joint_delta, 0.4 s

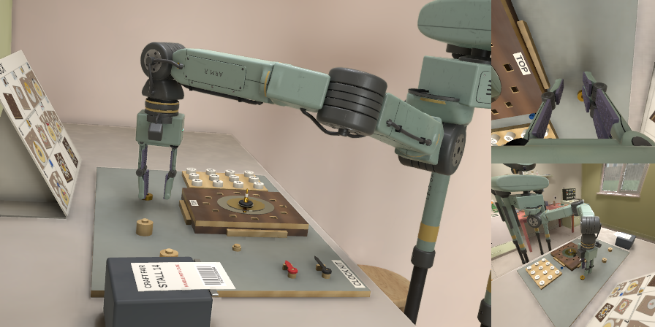R joints -42 106 89 88 74 91 -124, 780 -31 46, -1 0 -100, 98 -21 0, 33. Torso joints 618. Base. Camera 890 1080 383, -24 -94 -24, -97 22 11

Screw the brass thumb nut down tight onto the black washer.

R524502502482499502494500 B500500500
